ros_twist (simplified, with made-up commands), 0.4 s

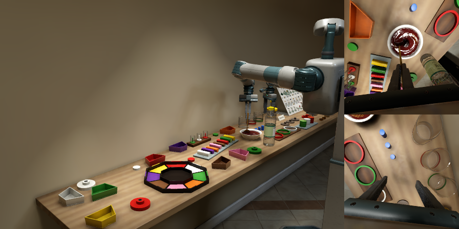R 598 -416 122, 0 0 -100, 86 -51 0, 94. L 569 -56 162, -19 28 -94, -84 -55 1, 6. Base. Camera -573 1843 764, 69 -68 -26, -71 -71 -1

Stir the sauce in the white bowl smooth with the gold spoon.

right_twist: {linear: {x: -0.001, y: 0.001, z: 0.001}, angular: {x: 0.00, y: 0.00, z: 0.00}}
right_gripper: {position: 0.094}
left_twist: {linear: {x: -0.162, y: 0.030, z: 0.001}, angular: {x: 0.00, y: 0.00, z: 0.00}}
left_gripper: {position: 0.000}
cmd_vel: {linear: {x: 0.000, y: 0.000}, angular: {z: 0.000}}
